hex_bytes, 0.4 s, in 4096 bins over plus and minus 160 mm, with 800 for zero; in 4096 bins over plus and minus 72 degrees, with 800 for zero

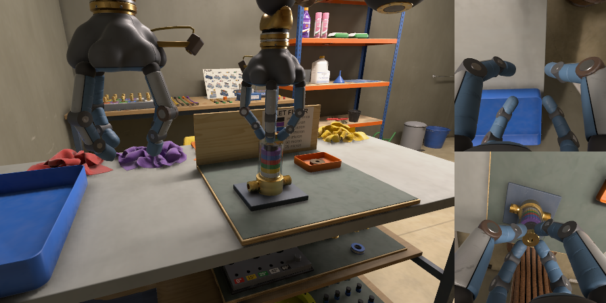R 99 156 585, 0 100 0, 98 0 -21, 25, tips 0 -21 179, 23 0 181, 1 23 180, -22 0 180. L -154 117 400, 0 100 0, 88 0 -48, 70, tips 0 45 179, 45 0 179, 0 -45 178, -44 0 179. Camera 331, -1 33 95, 100 2 0

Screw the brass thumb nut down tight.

8017FE8058007FFC04F3780081F7DB7B47FF7BF7F67A77BE84B8057C58048027FF800800800A3A800800800800800800800800800800800800
